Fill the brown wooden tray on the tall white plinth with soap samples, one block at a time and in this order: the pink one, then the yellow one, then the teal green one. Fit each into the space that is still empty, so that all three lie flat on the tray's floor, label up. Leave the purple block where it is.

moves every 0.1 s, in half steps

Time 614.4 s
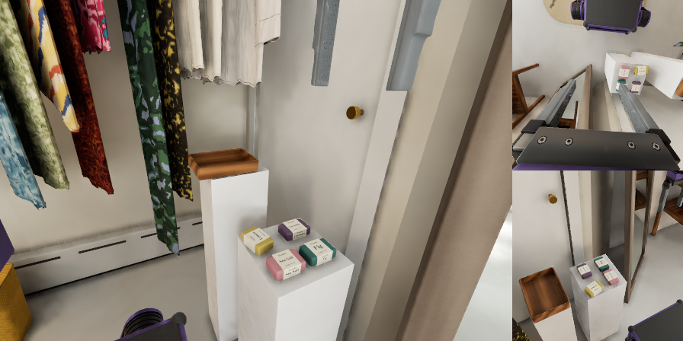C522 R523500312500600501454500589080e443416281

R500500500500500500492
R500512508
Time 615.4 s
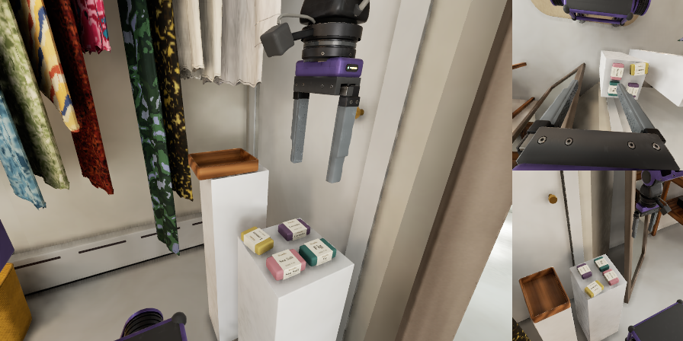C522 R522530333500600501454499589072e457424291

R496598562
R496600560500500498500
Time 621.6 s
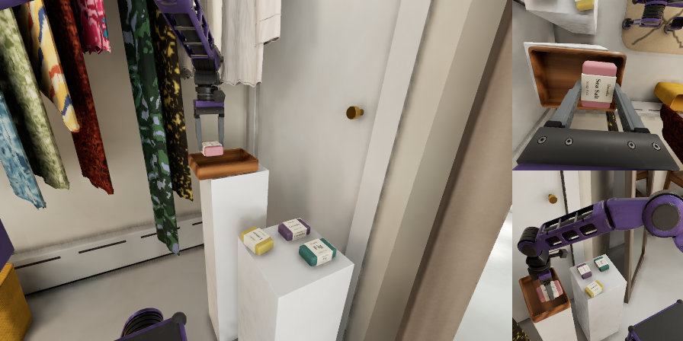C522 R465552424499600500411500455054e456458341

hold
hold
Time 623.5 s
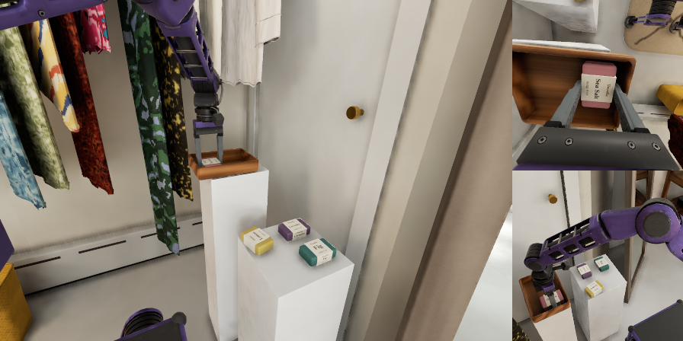C522 R464565424500600501411500455054e457463344

R500500500500500500504
hold
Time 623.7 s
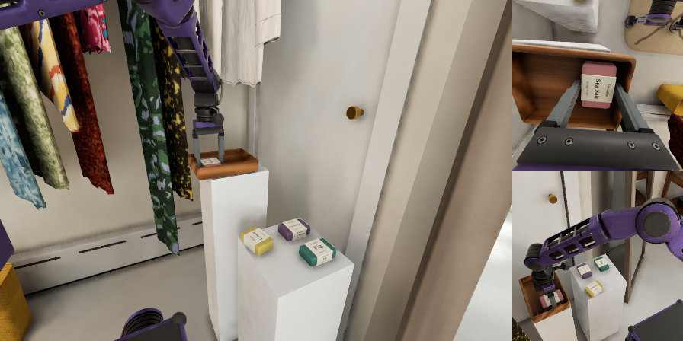C522 R464565424500600501411500455062e457463344

hold
R500492500
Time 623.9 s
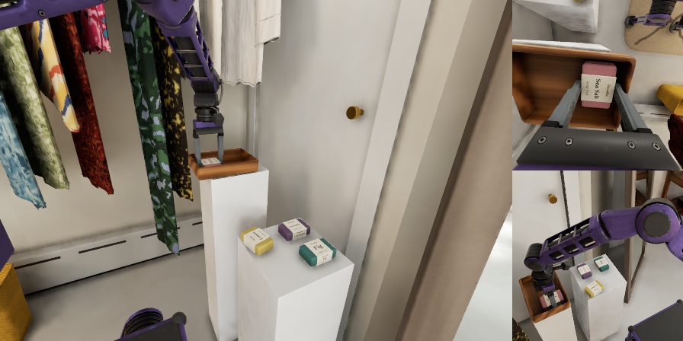C522 R464565424500600501411500455058e457463344

R500472500498498500500
R506452492
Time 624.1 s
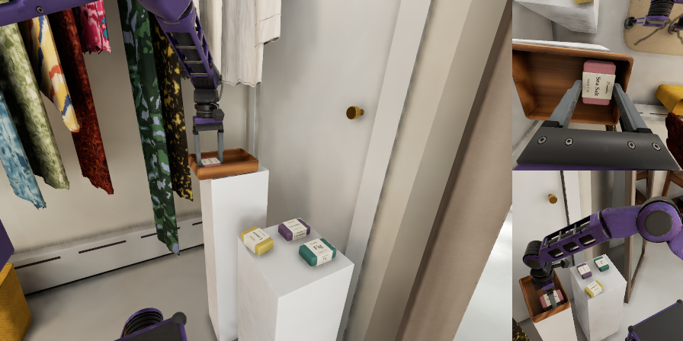C522 R464563424500600501411500454058e457462344

R520440478500498502500
R542446458502496502514
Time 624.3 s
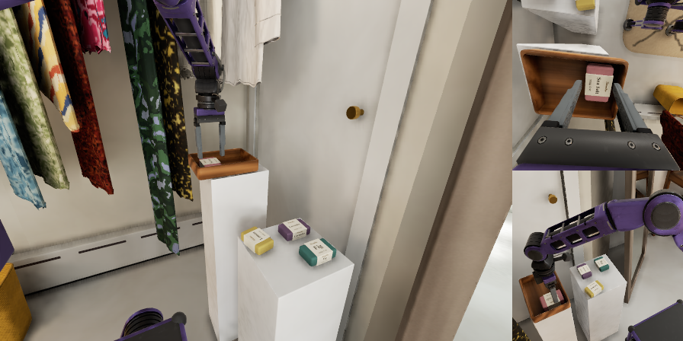C522 R467555420499600501412500453058e457458341

R568472434502492502500
R583502417502490502500
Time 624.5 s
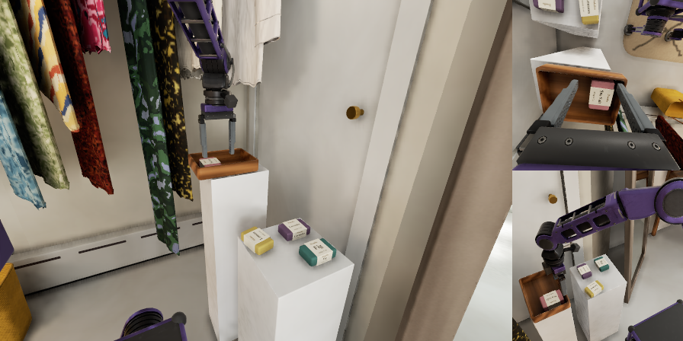C522 R475553412499600502413500450072e461453334

R587526413502492500500
R581544417502492500500
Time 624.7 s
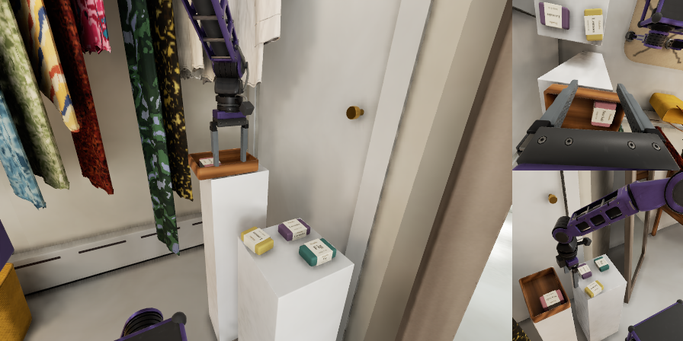C522 R484556403499600503415501447072e466450328

R575562423502490502500
R566582432502490502500
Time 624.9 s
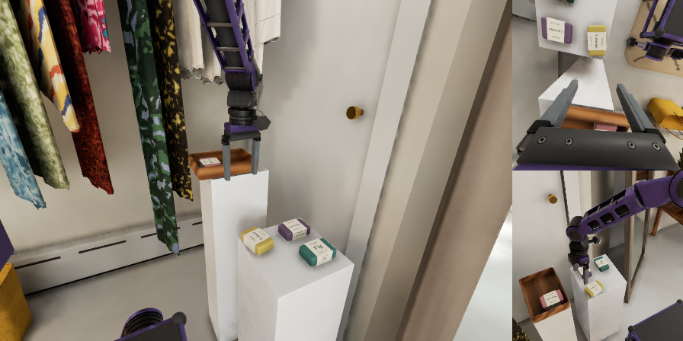C522 R492564395498600504417500444072e472451323

R552598446502490500500
R538604462502492500500
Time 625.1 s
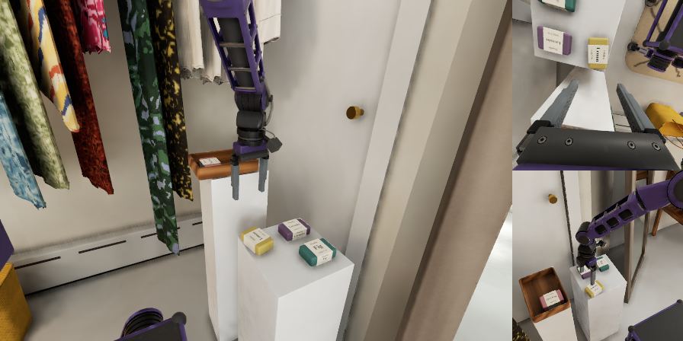C522 R496572391498600505419501442072e477455321

R526596476502492502500
R514582488502492502500
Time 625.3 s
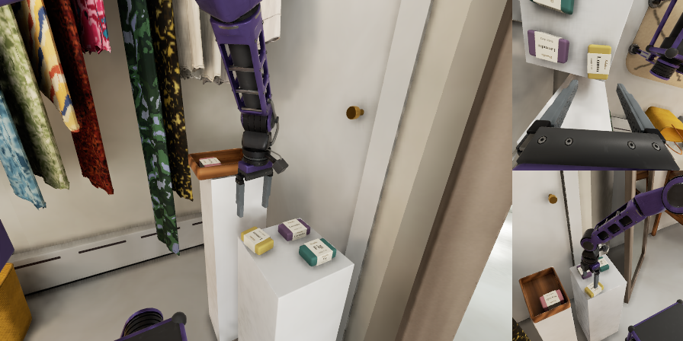C522 R499583388497600505420500440072e481461322

R506562496502492500500
R500542498
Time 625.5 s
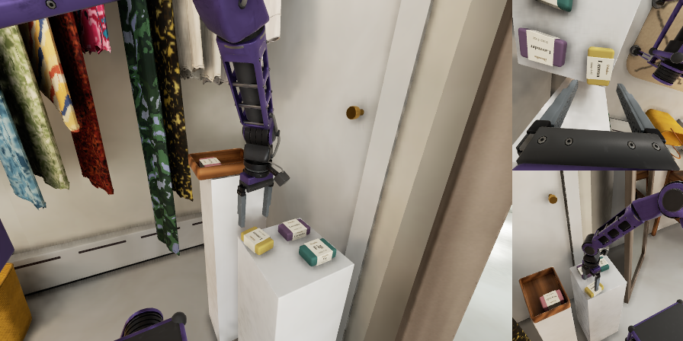C522 R500591387496600506422501437072e483466323

R500520498
hold
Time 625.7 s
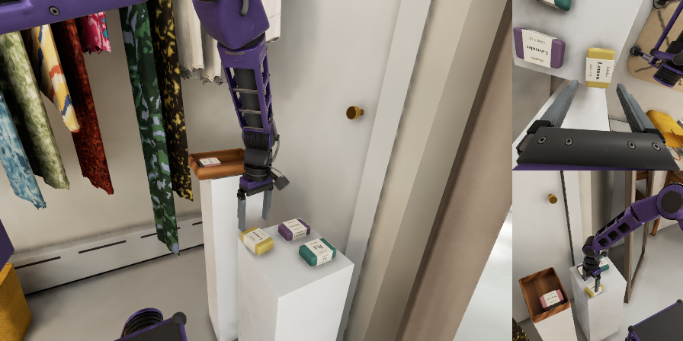C522 R500593387497600506423501437072e483468324

R500500500500498500500
hold
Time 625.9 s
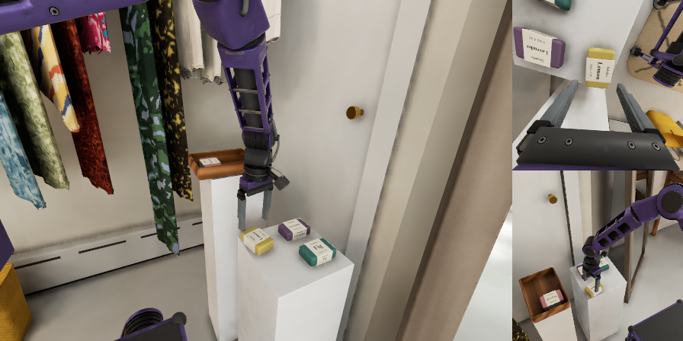C522 R500593387496600506423501436072e483468324

hold
R498514502500502500500
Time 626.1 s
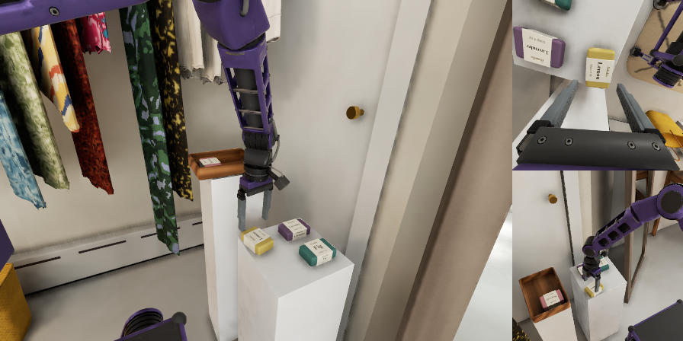C522 R500593387496600506423501436072e483468324

R498532500
R498544500
